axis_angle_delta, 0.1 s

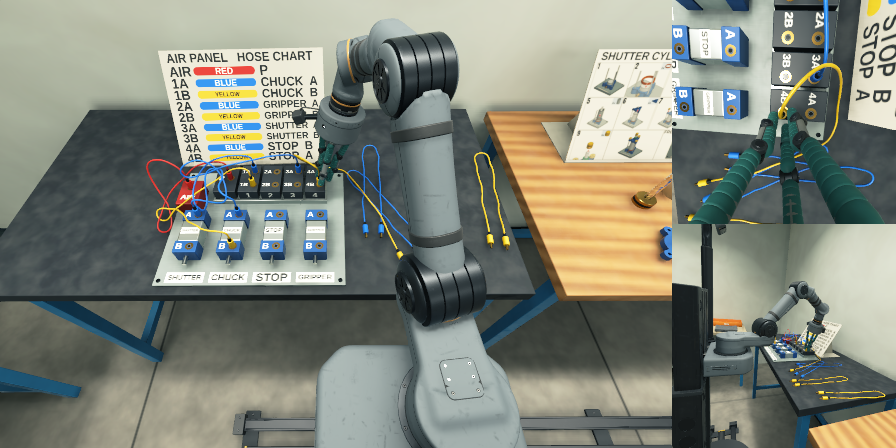R 587 200 80, -8 24 -97, 71 70 12, 17. Base. Head 0 55. Camera 11 169 689, 57 0 -82, 0 -100 0

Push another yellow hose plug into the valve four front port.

position: 0.0 -0.1 -0.2; rotation: -0.98 0.17 -0.04 0.4; gripper: 2.7
base: 0.0 0.0 0.0
